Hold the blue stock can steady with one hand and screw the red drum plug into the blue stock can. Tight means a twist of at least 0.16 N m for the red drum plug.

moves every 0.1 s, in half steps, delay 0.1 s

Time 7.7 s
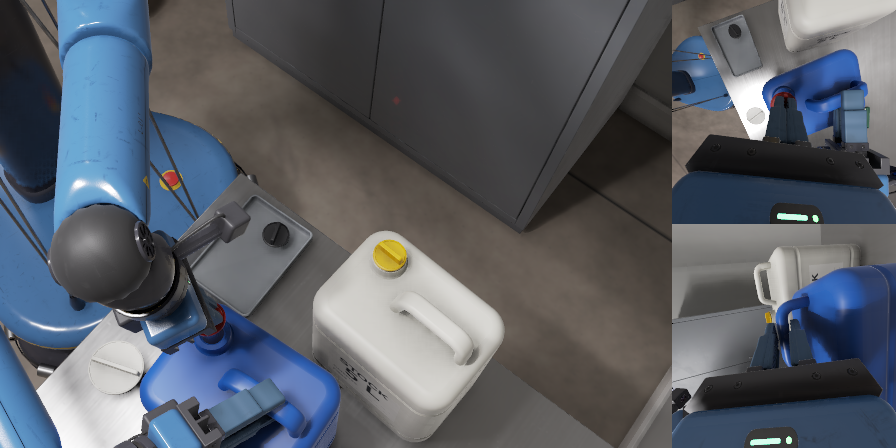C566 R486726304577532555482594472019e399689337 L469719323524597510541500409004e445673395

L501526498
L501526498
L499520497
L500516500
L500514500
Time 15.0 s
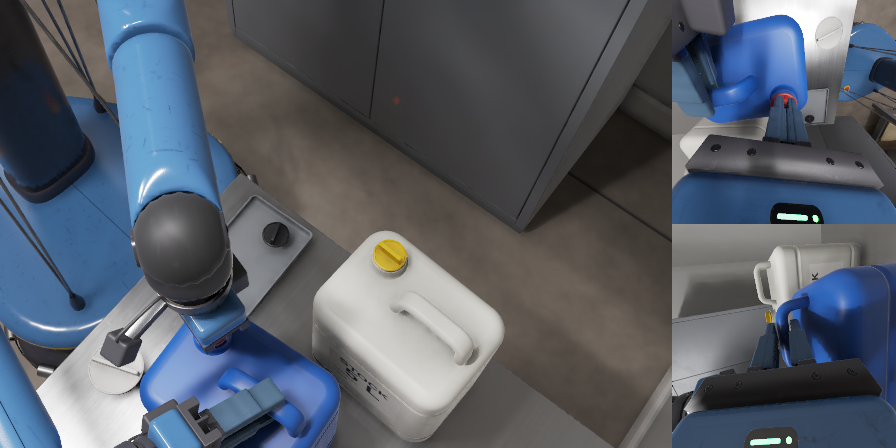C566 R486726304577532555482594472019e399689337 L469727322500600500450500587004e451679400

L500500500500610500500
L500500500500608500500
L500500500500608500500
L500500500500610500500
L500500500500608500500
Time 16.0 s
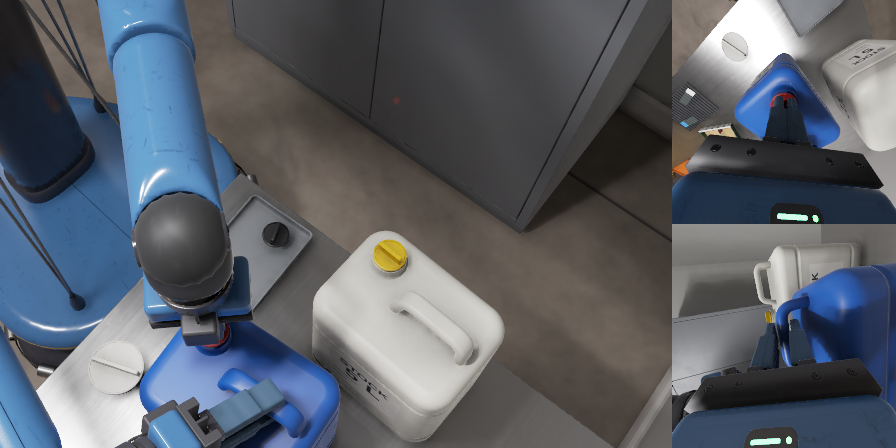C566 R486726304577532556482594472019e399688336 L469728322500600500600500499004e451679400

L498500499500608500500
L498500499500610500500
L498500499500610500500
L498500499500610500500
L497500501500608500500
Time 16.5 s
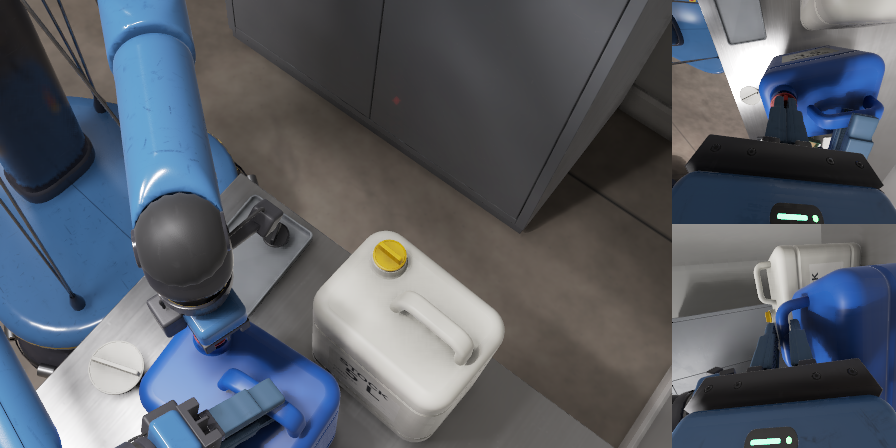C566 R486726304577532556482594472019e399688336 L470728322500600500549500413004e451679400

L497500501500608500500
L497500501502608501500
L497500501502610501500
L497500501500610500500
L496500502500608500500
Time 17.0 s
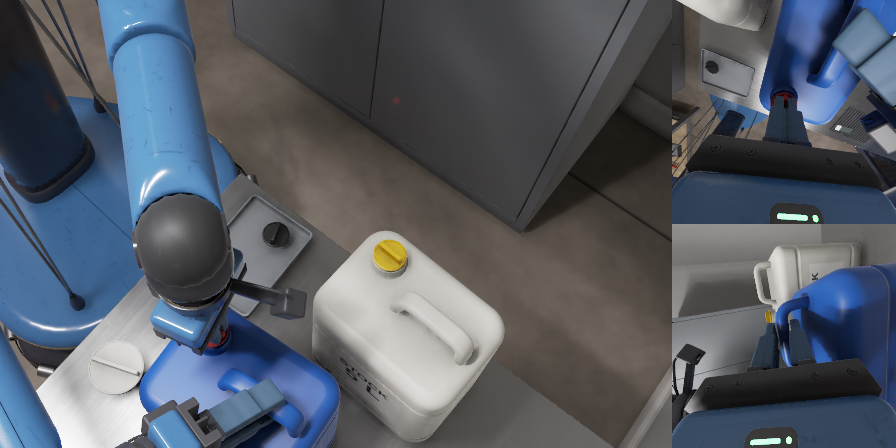C566 R486726304577532556482594472019e399688336 L470728322500600500449500414004e451679399

L496500502500600500538
L498500503500564500500
hold
hold
L501500498
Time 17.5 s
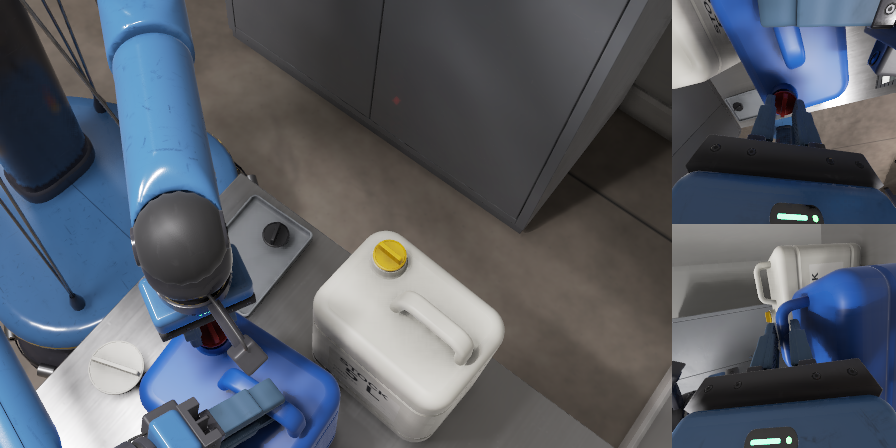C566 R486726304577532555482594472019e399688336 L469728323500600500410500457033e451680400

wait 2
R500504500
hold
L500500500
hold
L500500500500494500500
L500500500500454500500
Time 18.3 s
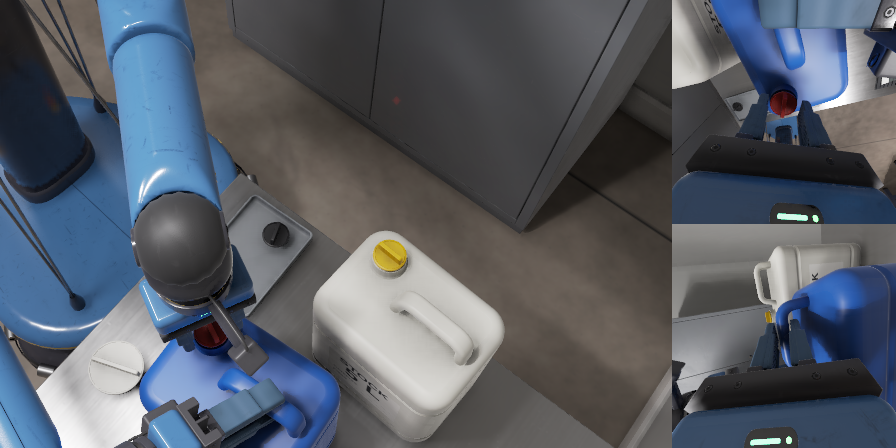C566 R486726304577532555482594472019e399689337 L469728322500600499410500456042e451679400

L500500500502412501500
L500500500502394501500
L500500500500392500500
L500500500500392500500
L500500500500392500500
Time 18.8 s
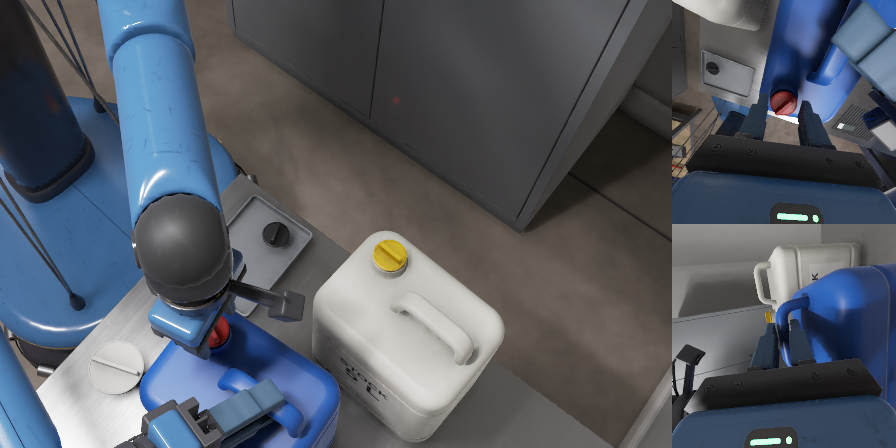C566 R486726304577532555482594472019e399689337 L469728322500600500466500406042e451679400

L502500501500392500500
L500500500500392500500
L500500500500392500500
L500500500500392500500
L500500500500392500500
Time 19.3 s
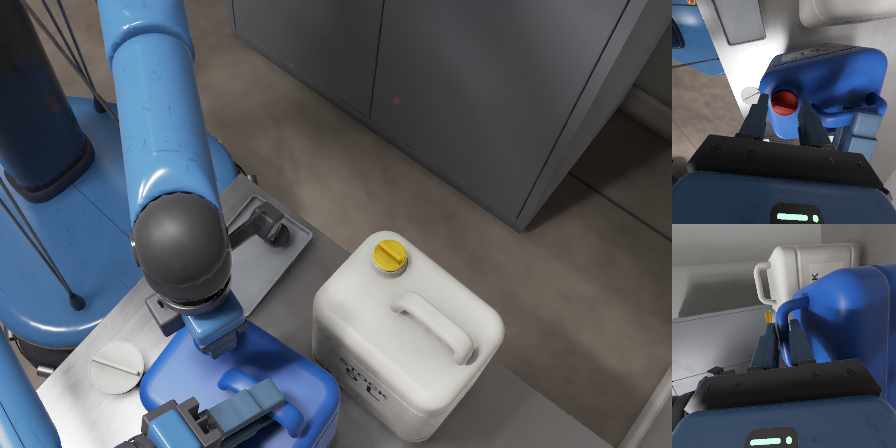C566 R486726304577532555482594472019e399689337 L469728322500600500564500423042e451679400

L500500500500390500500
L500500500500392500500
L500500500500392500500
L501498498500392500500
L502498501499392502500
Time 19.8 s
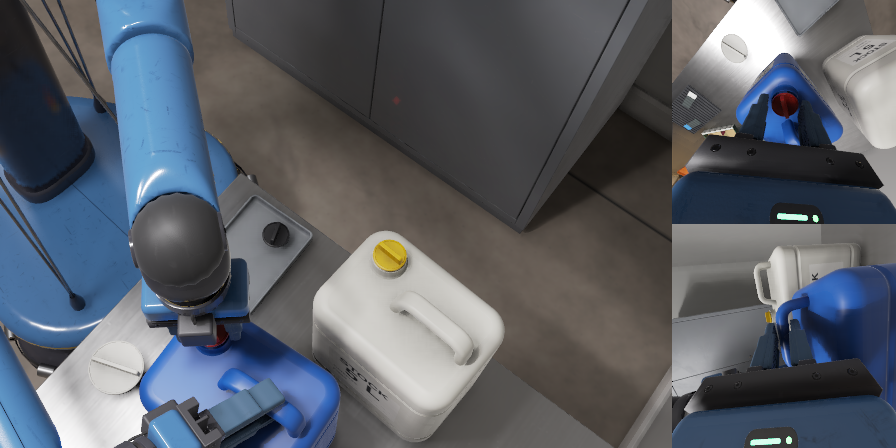C566 R486726304577532555482594472019e399689337 L469728322501600500599499517042e451679400

L502500501499392502500
L500502500500392500500
L501500498500390500500
L500500500500390500500
L500500500500392500500
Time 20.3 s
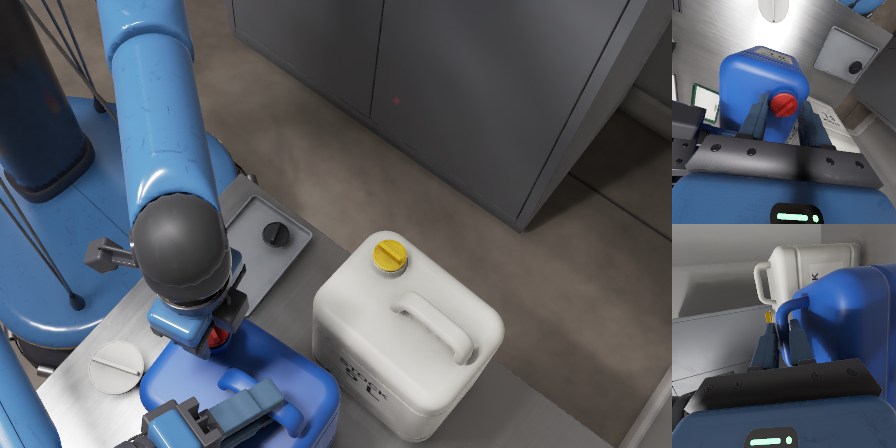C566 R486726304577532555482594472019e399689337 L469728322500600500535500594042e451679400

L500500500500392500500
L500500500499392502500
L500498500499392502500
L500500500500392500500
L500500500500392500482
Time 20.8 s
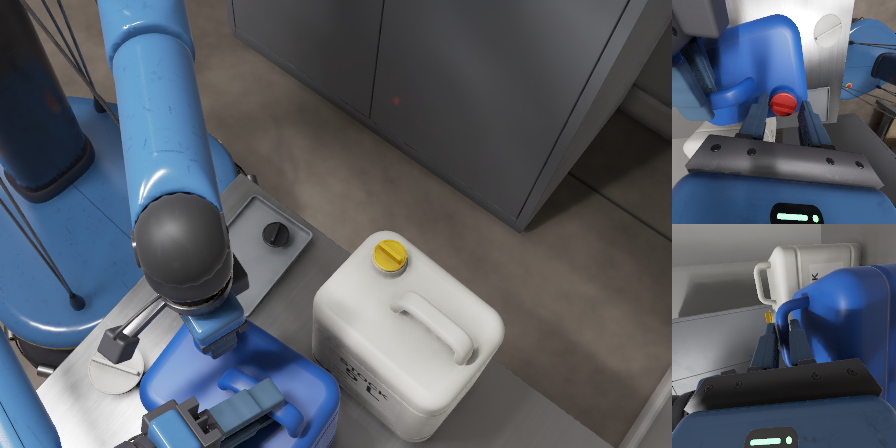C566 R486726304577532555482594472019e399689337 L469728322500600500436500577042e451679400

L500500500500392500500
L500500500500398500500
L500500500500438500500
L500500500500480500500
hold
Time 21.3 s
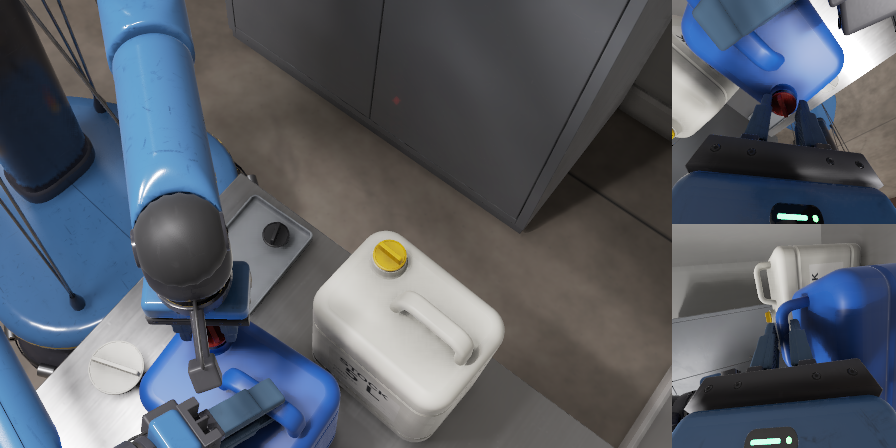C566 R486726304577532555482594472019e399689337 L469728322500600500400500499027e451679400

L500500500500500500476
hold
hold
L500500500
hold
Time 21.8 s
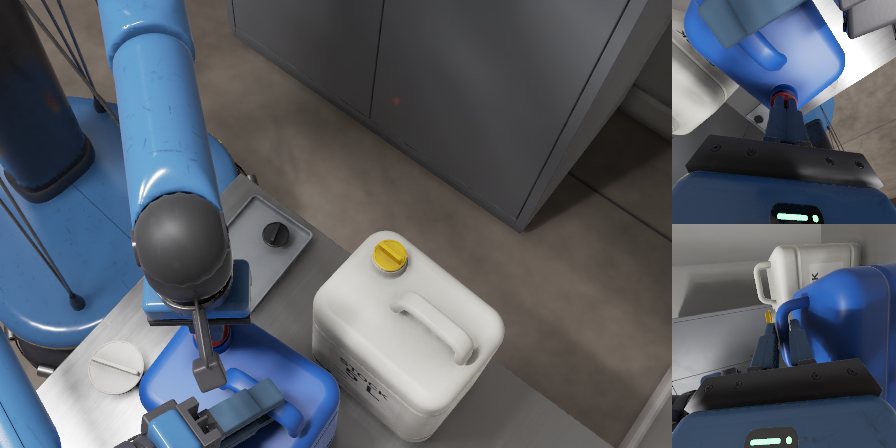C566 R486726304577532555482594472019e399689337 L469728322500600500400500497004e451679400

hold
L500500500500546500504
L500500500500594500500
L500500500500608500500
L500500500500608500500
L500500500500608500500
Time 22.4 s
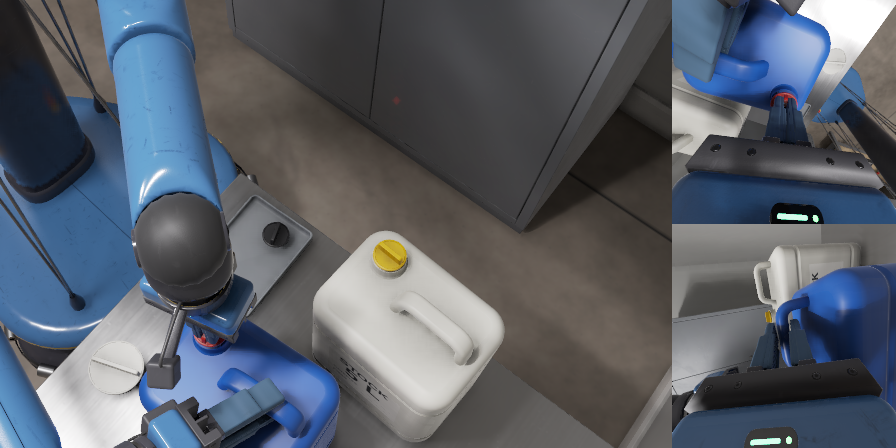C566 R486726304577532555482594472019e399689337 L469728322500600500414500551004e451679400

L500500500500608500500
L500500500500608500500
L500500500500610500500
L500500500500610500500
L500500500500608500500
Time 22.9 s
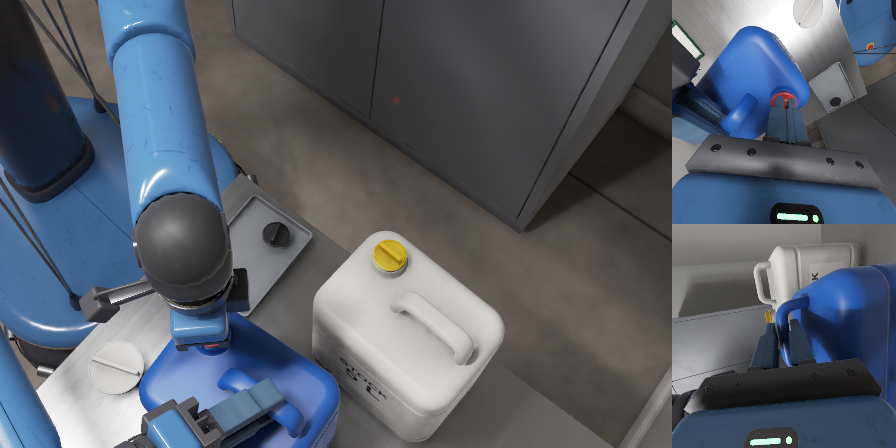C566 R486726304577532555482594472019e399689337 L469728322500600500501500600004e451679400

L500500500500608500500
L500500500500610500500
L500500500500608500500
L500500500500608500500
L500500500500608500500
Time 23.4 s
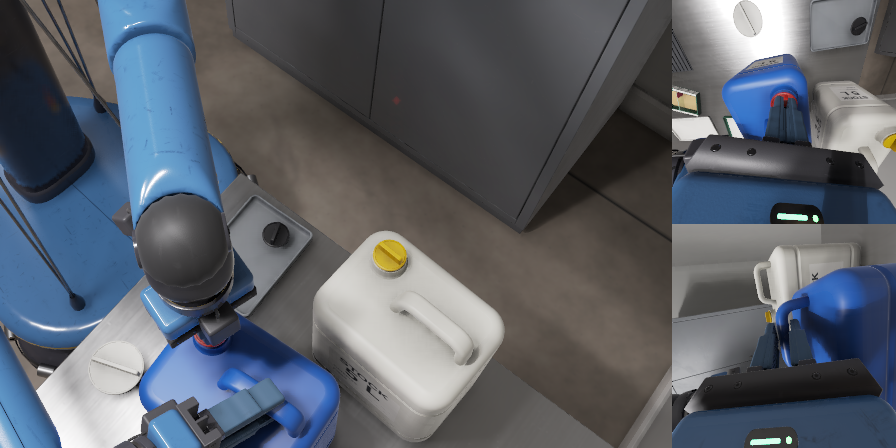C566 R486726304577532555482594472019e399689337 L469728322500600500587500549004e451679400

L500500500500608500500
L500500500500610500500
L500500500500610500500
L500500500500608500500
L500500500500608500500
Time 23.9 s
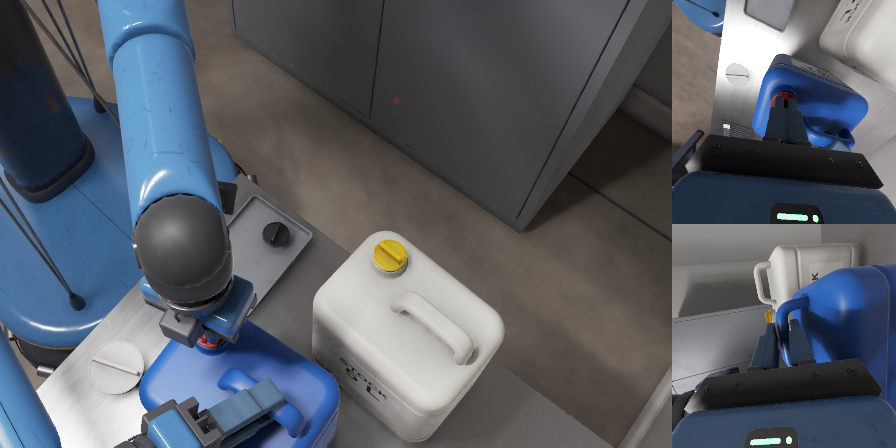C566 R486726304577532555482594472019e399689337 L469728322500600500586500449004e451679399

L500500500500608500500
L500500500500608500500
L500500500500610500500
L500500500500610500500
L500500500500608500500
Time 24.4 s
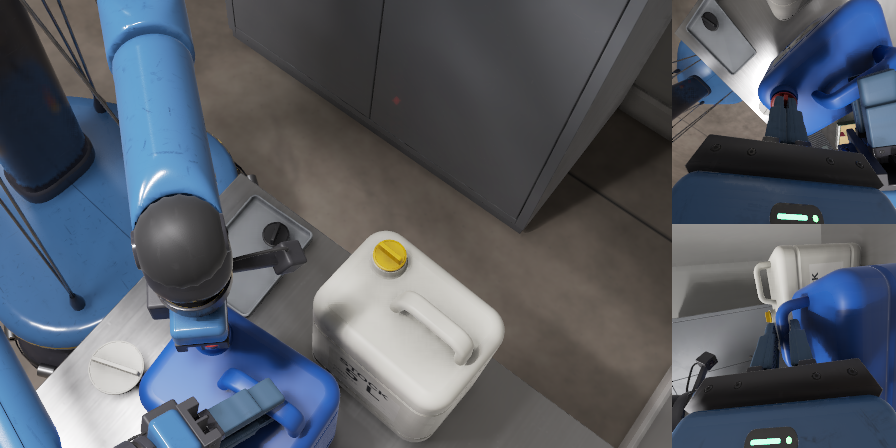C566 R486726304577532555482594472019e399689337 L469728322500600500499500400004e451679400

L500500500500608500500
L500500500500608500500
L500500500500602500538
L500500500500562500500
L500500500500520500500
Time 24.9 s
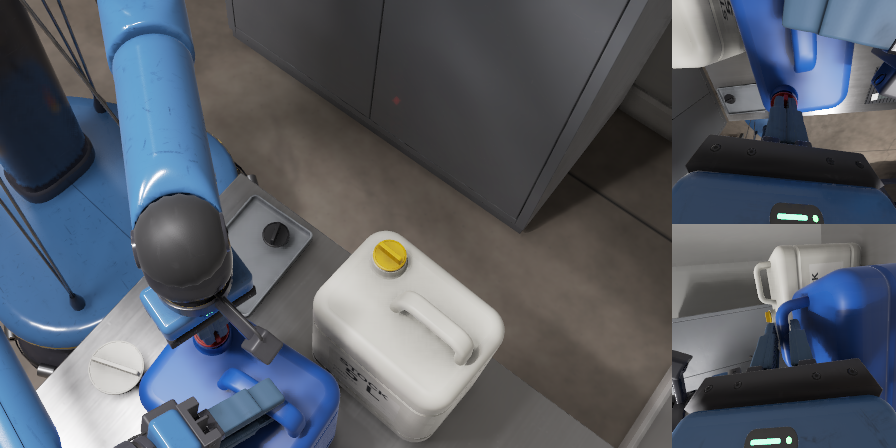C566 R486726304577532555482594472019e399689337 L469728322500600500414500449004e451679400

hold
L500500500
L500500500500500500500
hold
hold
L500500500500454500500
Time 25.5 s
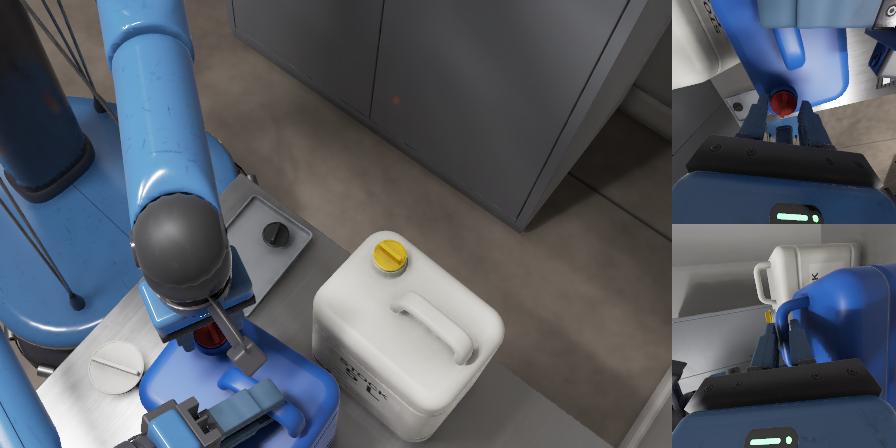C566 R486726304577532555482594472019e399689337 L469728322500600500410500457042e451679400

L500500500500406500500
L501500498500392500500
L501500498500392500500
L500500500500392500500
L500500500500392500500
